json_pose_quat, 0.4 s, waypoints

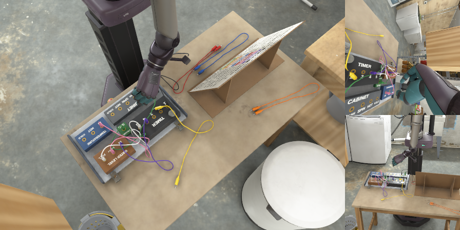R 382 -166 198, -36 -51 -78, 81 -58 0, 11, tips 14 29 124, 15 65 126, 7 44 74, -10 40 66, -21 39 59. Base. Camera 845 -332 1149, -33 21 -92, 63 77 -5
{"arm": {"position": [0.382, -0.166, 0.198], "rotation": [0.151, 0.841, 0.430, -0.292], "gripper": 0.011, "thumb": [0.014, 0.029, 0.124], "index": [0.015, 0.065, 0.126], "middle": [0.007, 0.044, 0.074], "ring": [-0.010, 0.040, 0.066], "little": [-0.021, 0.039, 0.059]}, "base": [0.000, 0.000, 0.000]}

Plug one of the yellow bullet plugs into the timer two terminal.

{"arm": {"position": [0.397, -0.111, 0.123], "rotation": [0.148, 0.842, 0.431, -0.290], "index": [0.016, 0.065, 0.126], "ring": [-0.010, 0.040, 0.065]}}
